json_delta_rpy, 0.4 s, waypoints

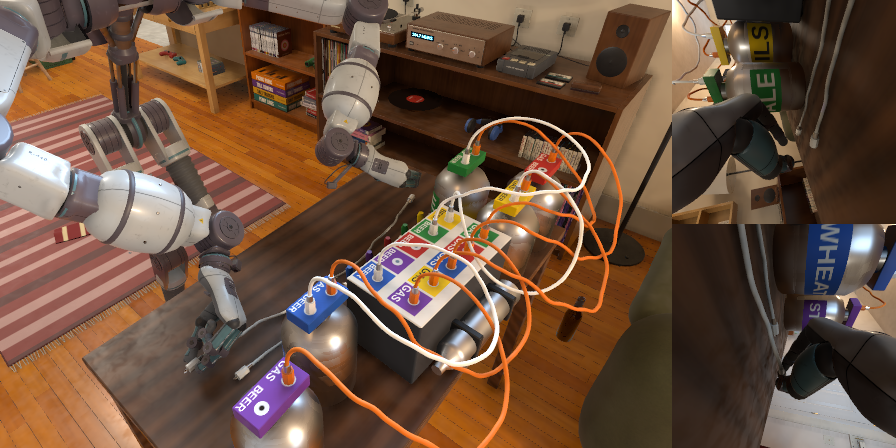R 709 -369 41, 3 -84 -54, 100 -1 8, 1, tips 20 43 153, 24 74 155, 9 56 79. L 699 366 77, 3 84 -55, -100 -1 -7, 9, tips 22 -37 153, 24 -79 154, 8 -54 93. Base. Camera 1249 -584 781, -51 59 -63, 76 65 -1

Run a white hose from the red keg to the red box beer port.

{"right": {"position": {"x": 0.0, "y": 0.0, "z": -0.2}, "grip": 0.00, "thumb": {"thumb_x": 2.5, "thumb_y": 11.8, "thumb_z": -3.7}, "index": {"index_x": 1.7, "index_y": -11.6, "index_z": -3.7}, "middle": {"middle_x": 0.0, "middle_y": 0.0, "middle_z": 0.3}}, "left": {"position": {"x": 7.9, "y": 1.1, "z": -15.1}, "rotation": {"roll": 0.0, "pitch": 0.0, "yaw": 5.5}, "thumb": {"thumb_x": 0.0, "thumb_y": 0.2, "thumb_z": 0.0}, "index": {"index_x": -0.1, "index_y": -0.3, "index_z": 0.0}, "middle": {"middle_x": -0.3, "middle_y": -0.1, "middle_z": -0.2}}, "base": {"forward": -0.1, "left": 0.0, "turn_left": 0.0}}
